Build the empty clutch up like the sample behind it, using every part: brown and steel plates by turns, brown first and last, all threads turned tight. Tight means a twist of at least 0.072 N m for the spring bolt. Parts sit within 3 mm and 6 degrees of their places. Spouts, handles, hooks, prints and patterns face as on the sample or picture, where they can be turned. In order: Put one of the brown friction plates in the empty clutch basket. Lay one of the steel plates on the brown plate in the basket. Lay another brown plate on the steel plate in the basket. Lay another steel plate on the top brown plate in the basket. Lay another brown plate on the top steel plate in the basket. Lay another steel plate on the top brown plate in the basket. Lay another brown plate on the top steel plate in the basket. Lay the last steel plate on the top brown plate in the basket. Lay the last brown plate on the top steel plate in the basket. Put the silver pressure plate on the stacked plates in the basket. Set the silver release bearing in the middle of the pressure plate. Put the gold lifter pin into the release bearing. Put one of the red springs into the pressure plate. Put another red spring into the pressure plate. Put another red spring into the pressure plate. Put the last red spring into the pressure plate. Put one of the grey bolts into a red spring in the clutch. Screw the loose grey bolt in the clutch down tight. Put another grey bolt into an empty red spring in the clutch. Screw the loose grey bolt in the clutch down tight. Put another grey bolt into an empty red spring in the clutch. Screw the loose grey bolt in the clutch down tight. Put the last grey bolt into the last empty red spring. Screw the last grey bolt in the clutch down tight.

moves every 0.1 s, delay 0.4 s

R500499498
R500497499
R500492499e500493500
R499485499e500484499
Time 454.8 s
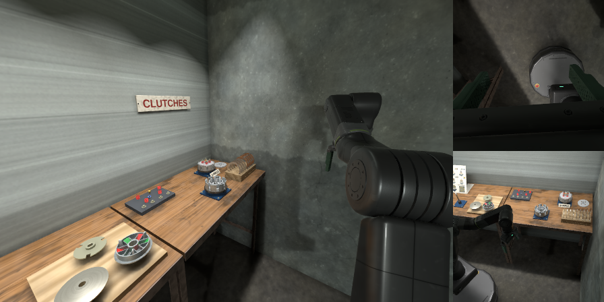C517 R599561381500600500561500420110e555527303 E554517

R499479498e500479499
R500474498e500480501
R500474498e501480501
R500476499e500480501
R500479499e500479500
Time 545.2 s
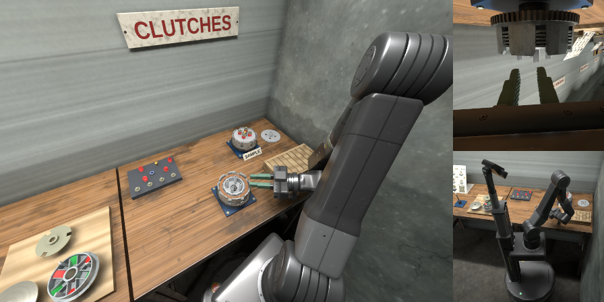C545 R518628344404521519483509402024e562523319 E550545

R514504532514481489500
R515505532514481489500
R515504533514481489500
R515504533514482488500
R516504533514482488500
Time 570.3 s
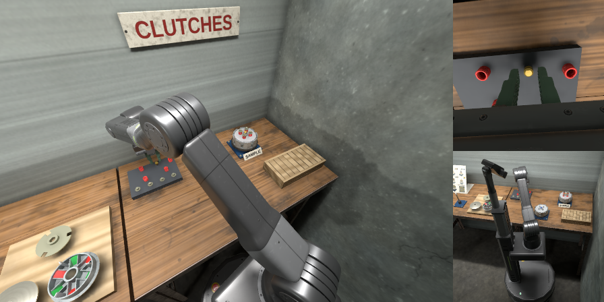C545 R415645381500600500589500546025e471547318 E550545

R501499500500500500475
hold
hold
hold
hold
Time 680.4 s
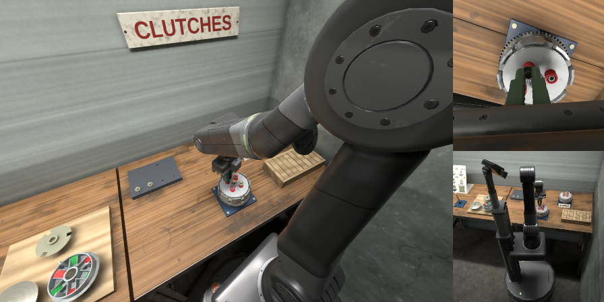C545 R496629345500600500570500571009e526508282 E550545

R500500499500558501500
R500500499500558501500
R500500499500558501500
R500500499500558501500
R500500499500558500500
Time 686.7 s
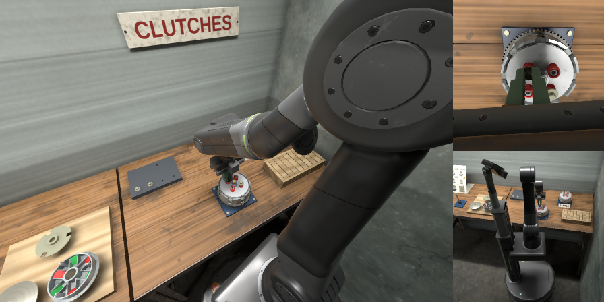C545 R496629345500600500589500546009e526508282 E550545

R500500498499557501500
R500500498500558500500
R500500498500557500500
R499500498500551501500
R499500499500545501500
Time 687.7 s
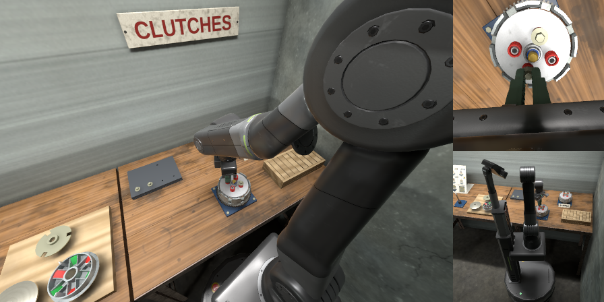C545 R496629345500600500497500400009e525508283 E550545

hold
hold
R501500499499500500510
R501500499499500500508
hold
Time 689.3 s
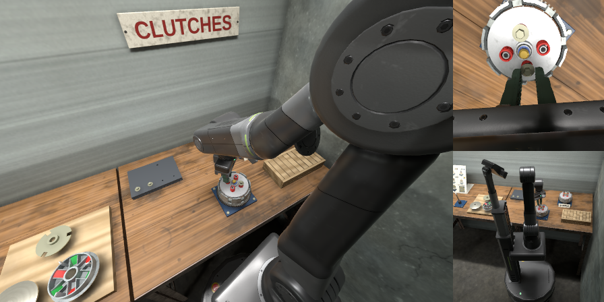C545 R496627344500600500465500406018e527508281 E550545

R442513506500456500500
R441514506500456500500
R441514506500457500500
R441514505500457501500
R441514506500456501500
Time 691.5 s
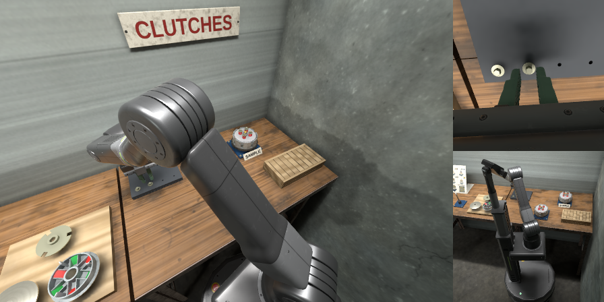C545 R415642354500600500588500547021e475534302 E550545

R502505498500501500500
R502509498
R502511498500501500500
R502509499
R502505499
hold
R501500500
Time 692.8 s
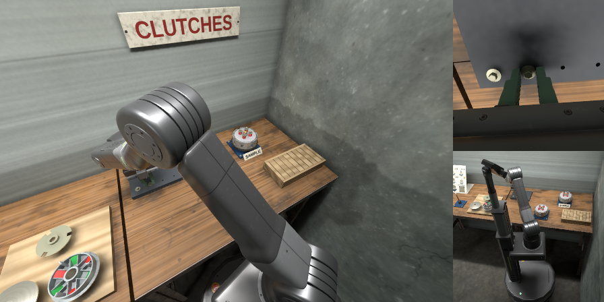C545 R416647353500600500589500546021e474536303 E550545

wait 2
R501492500500497500500
R502482500500492500500
R505469500500481500500
R510461500500470500500
R522462499500461500500
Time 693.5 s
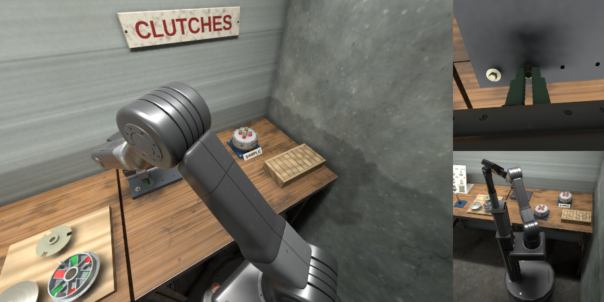C545 R416647353500600500589500546009e474536303 E550545

R535471499500456500500
R548482498500454500500
R556490498500453500500
R561494498500453499500
R562495498500453499500
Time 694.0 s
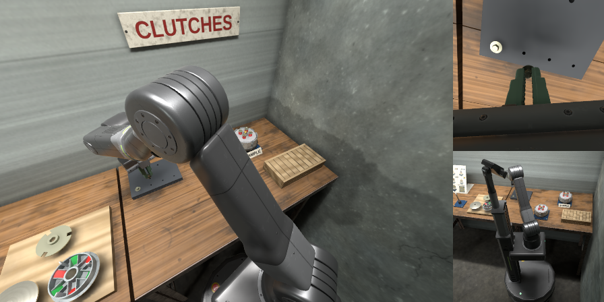C545 R420632353500600500561500579009e482528299 E550545

R562494498500453499500
R563494497500453499500
R563495497500453500500
R562495498500453500500
R562495498500453499500
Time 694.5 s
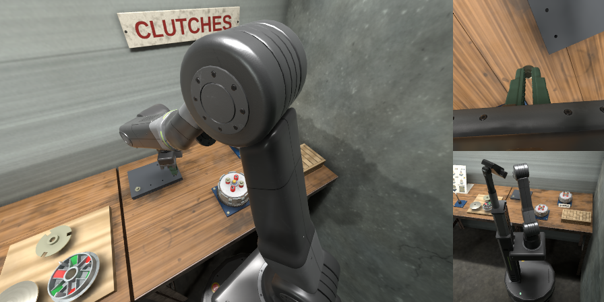C545 R450626351500600500478500597009e502516294 E550545

R561495498500453499500
R557496498500453499500
R550497498500454499500
R533500499500462500500
R516502500501473500500
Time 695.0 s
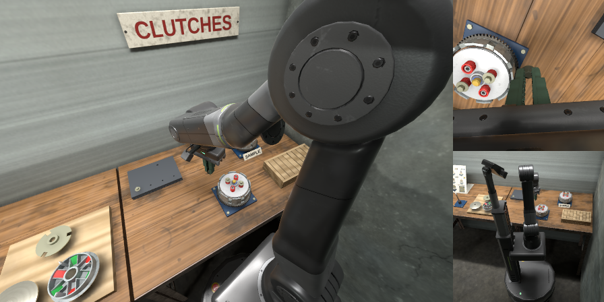C545 R483623350500600500410500544009e521509285 E550545

R505502500501486499500
hold
R501500500500499500500
hold
hold
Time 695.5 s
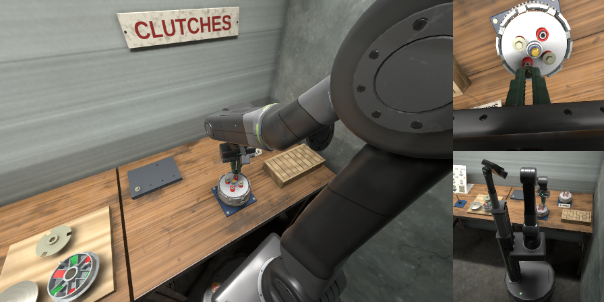C545 R504623349500600500404500472009e530507280 E550545

R500499499
hold
R501500499
R501502500
R500505500
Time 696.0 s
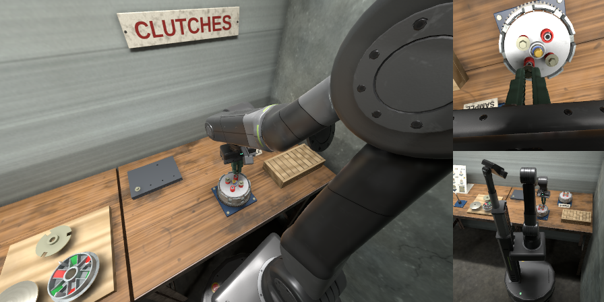C545 R505623349500600500405500468009e530507280 E550545

R499508500
R500509500
R500509499
R501507499
R501504499499500501500
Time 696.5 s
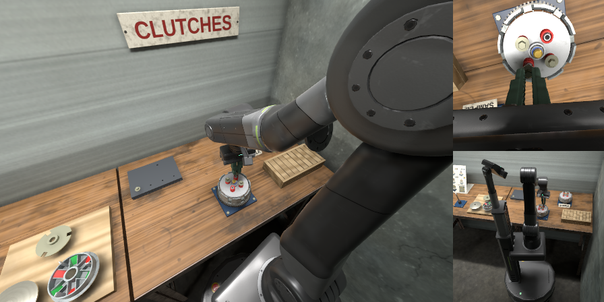C545 R504624349500600500405500468009e530507281 E550545

R500502499
hold
hold
R500501499500523500500
R500501499500546500500
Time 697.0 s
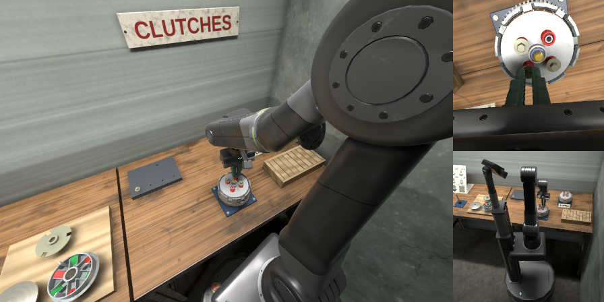C545 R504628349500600500405500468009e528508283 E550545

R500501499500555500500
R500501499500556500500
R500501499500555500500
R500500499500555500500
R500500499500556500500
R500500499500556500500
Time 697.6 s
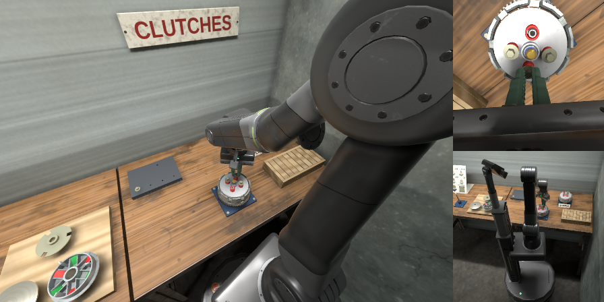C545 R504628349500600500402500521009e528508284 E550545

R500500499500555500500
R500500499500555500500
R500500499500556501500
R499500499500556501500
R499500499500555500500
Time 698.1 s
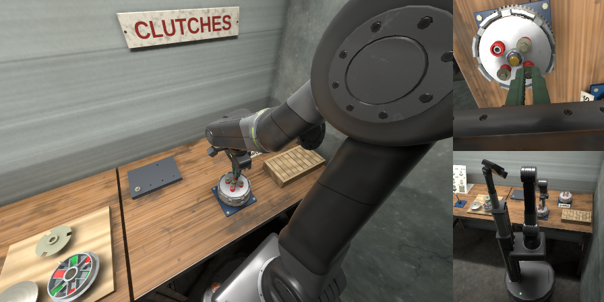C545 R504628349500600500469500595009e528508283 E550545

R500500499500555500500
R500500499500555501500
R500500499500555501500
R500500499500555501500
R500500499500555500500
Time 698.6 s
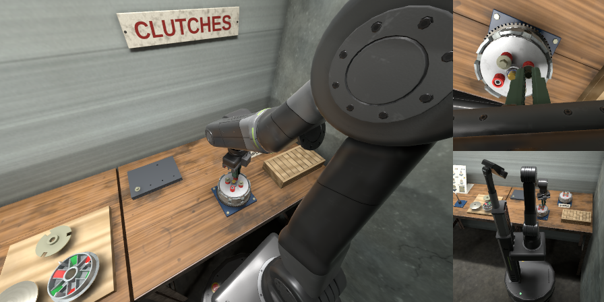C545 R504628349500600500566500575009e528508283 E550545

R500500499500555500500
R500500499500555501500
R500500499500555501500
R500500499500555501500
R500500499500555501500
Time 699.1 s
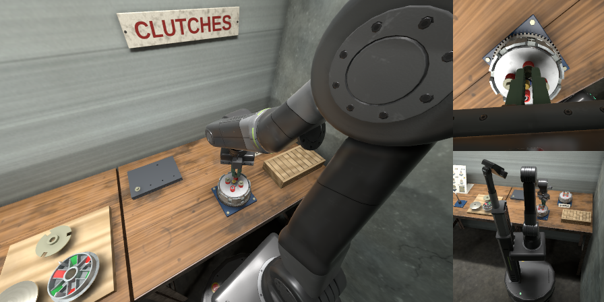C545 R504628349500600500598500481009e528508283 E550545

R500500499500555500500
R500500499500555500500
R500500499500555501500
R500500499500555501500
R500500499500551500510
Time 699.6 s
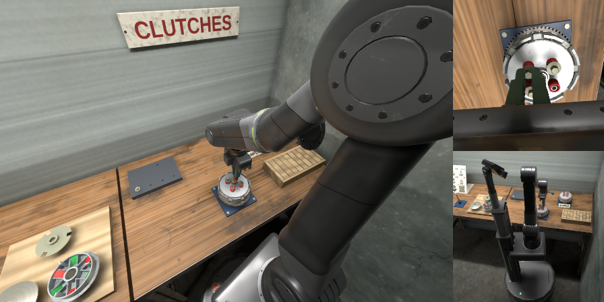C545 R504628349500600500534500406009e528508283 E550545

R500500499500532500507
hold
hold
R500499499500496500500
R501499499500476500500
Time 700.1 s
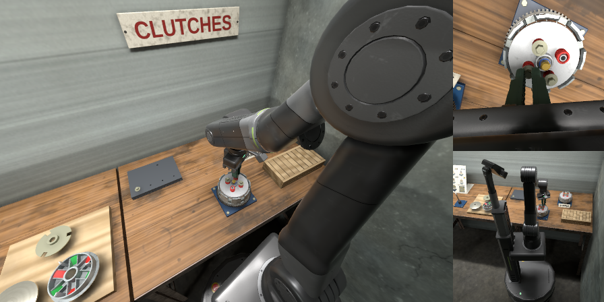C545 R504628349500600500438500422009e528508284 E550545

R501499500500454500500
R501500500500444500500
R501500499500442501500
R501500499500442501500
R501499499500442500500
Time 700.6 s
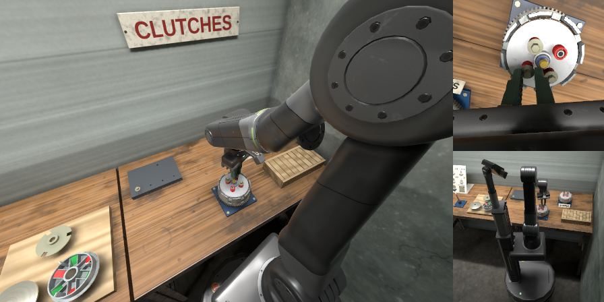C545 R504628349500600500442500419016e528508283 E550545

R501499499500442500500
R501499500500443500500
R501500500500443500500
R501500499500442500500
R501500499500442500500
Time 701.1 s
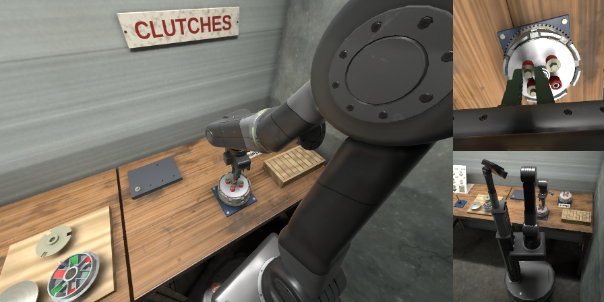C545 R504628349500600500544500410016e528508283 E550545

R501500500500442500500
R501500500500442500500
R501499499500443500500
R501499499500443500500
R501500499500442500500
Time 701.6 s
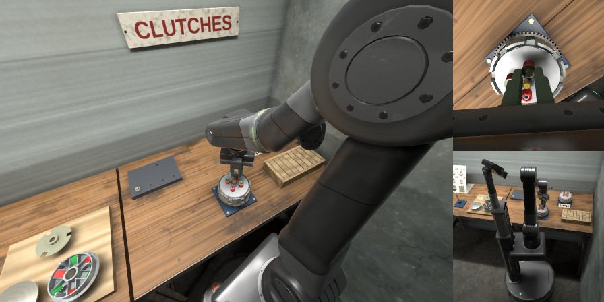C545 R504628349500600500600500498016e528508283 E550545

R501500500500442501500
R501499500500442501500
R501499500501443500500
R501500499501443500500
R500500499500442500500
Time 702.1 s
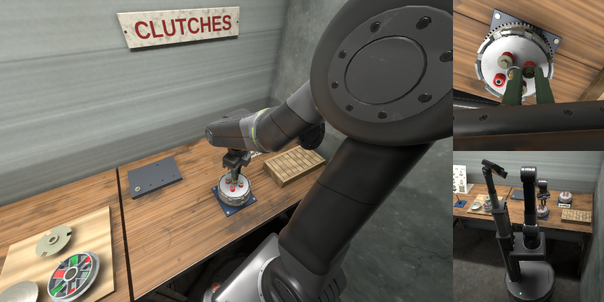C545 R504628349500600500548500588016e528508284 E550545

R500500500500442500500
R501499500500442500500
R501499499500446500484
R501500499500467500500
R501500499500488500500
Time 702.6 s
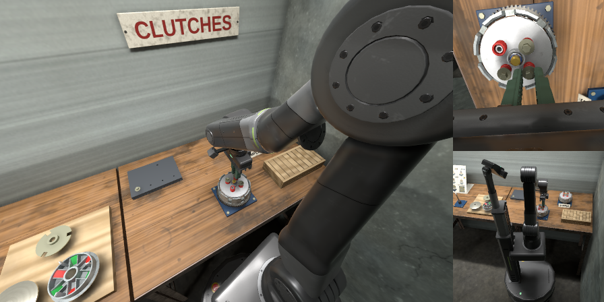C545 R504628349500600500445500583016e528508284 E550545

hold
hold
hold
hold
hold
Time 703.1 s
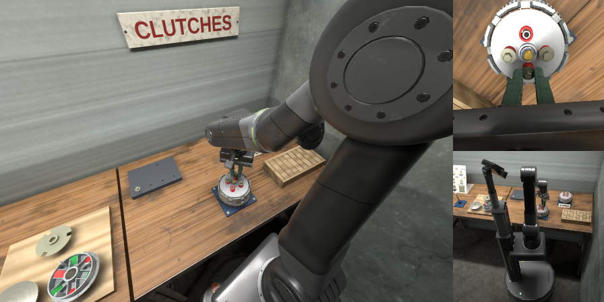C545 R504628349500600499403500524010e528508284 E550545

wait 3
R500499499
hold
hold
R500500499500525501500
R500500499500549501500
R500500499500557500500
R500500499500557500500
R500500499500558500500
R500500499500558500500
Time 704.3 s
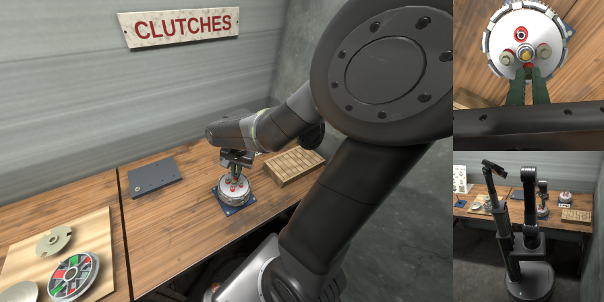C545 R504628349500600500412500548009e528508284 E550545

R500500498500557500500
R501500498500557500500
R501500498500558500500
R500500497499558500500
R500500497499558501500
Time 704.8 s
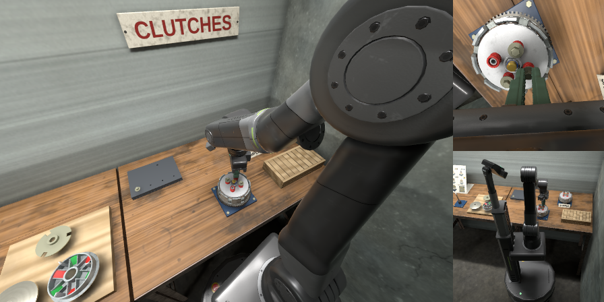C545 R504628349500600500501500600009e528508283 E550545

R500500497500558501500
R500500497499558500500
R500500497499557501500
R499500497499557501500
R499500497499558501500
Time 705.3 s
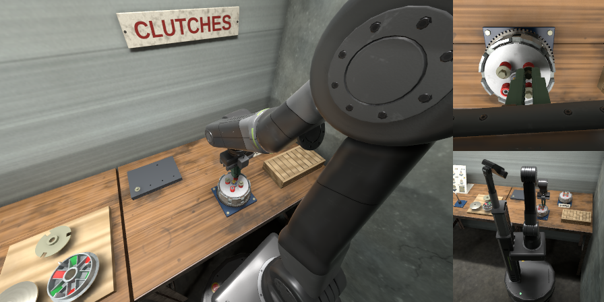C545 R504628349500600501589500545009e528508283 E550545

R499500497499558501500
R499500497499558501500
R498500497500558501500
R498500497500558501500
R498500497500557501500
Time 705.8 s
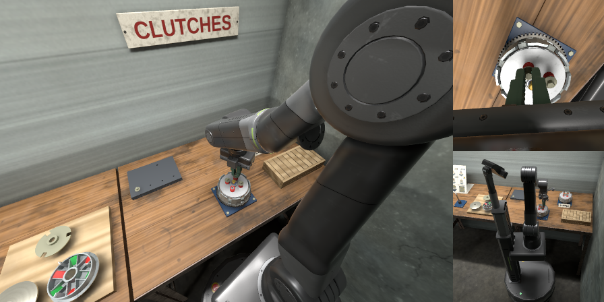C545 R504628349500600500581500442009e527508283 E550545

R498500498499557501500
R498500498500558501500
R498500498500554501510
R498500498500533501507
R498500498500512501500
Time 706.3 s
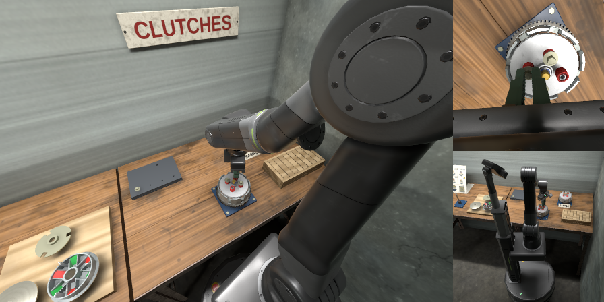C545 R505628349501600500486500401009e527508283 E550545

hold
R500500499500495501500
R501499500500475500500
R501499500500454500500
R500500499500444500500
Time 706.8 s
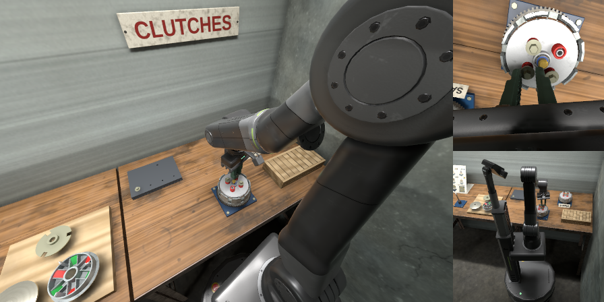C545 R504629348500600500430500429017e528508284 E550545

R501500499500443500500
R501500500500442500500
R501500500500442500500
R501499499500442500500
R501499499500443500500
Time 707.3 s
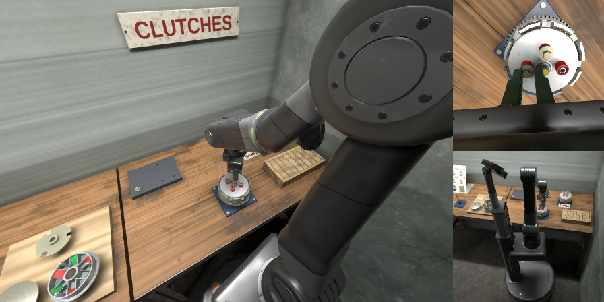C545 R504629348500600500492500400016e528508283 E550545

R501500499500443500500
R501500500500442500500
R501500500500442500500
R501499500500442500500
R501499499500442500500
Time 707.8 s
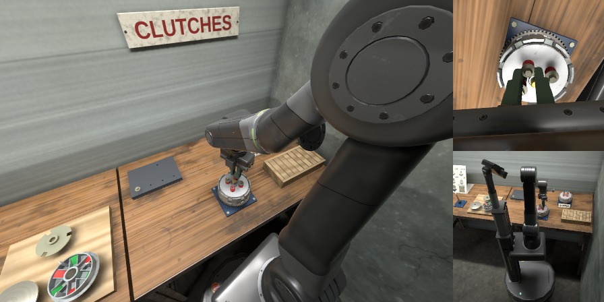C545 R504628348500600500584500446016e528508283 E550545

R500500499500443500500
R500500499500443500500
R501500500500442500500
R501499500500442500500
R501499500500442500500
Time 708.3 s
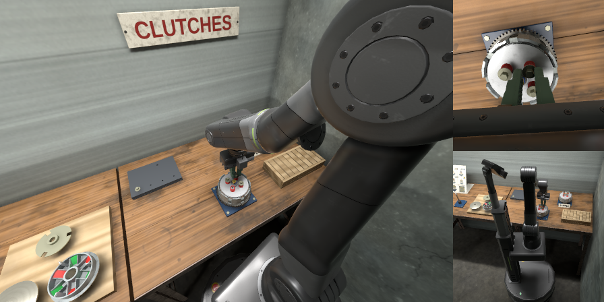C545 R504628348500600500586500550016e528508283 E550545

R501500499500442500500
R501500499500443500500
R501500499500443500500
R501499500500442500500
R501499500500442500500
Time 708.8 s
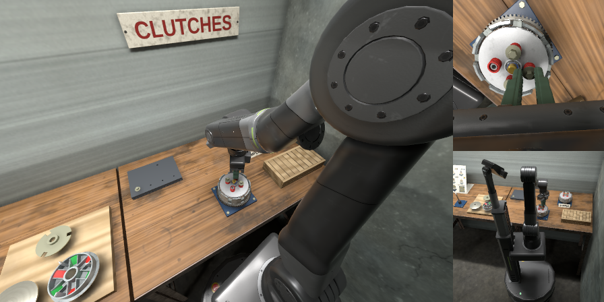C545 R504628349500600500495500600016e528508284 E550545

R500500499501446501484
R500500499500467501500
R501499499500488500500
R500499501
hold
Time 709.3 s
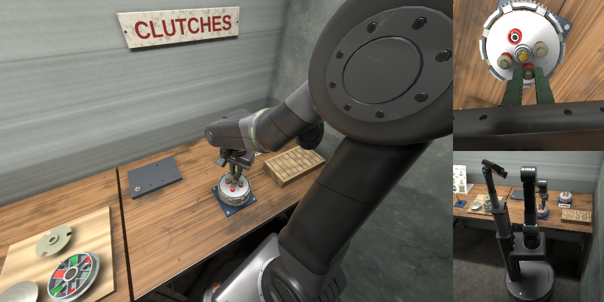C545 R504628349500600500410500543016e527508284 E550545

hold
R500499501500525500500
R500499501500549500500
R500499501501558500500
R501499500501559500500
R501499500500559500500
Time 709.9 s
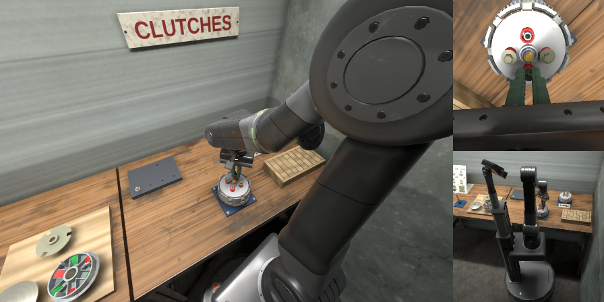C545 R504629348500600499403500523009e527508284 E550545

R502499499500558500500
R502499499500558500500
R502499498500558500500
R502500498499558500500
R502500497499557500500
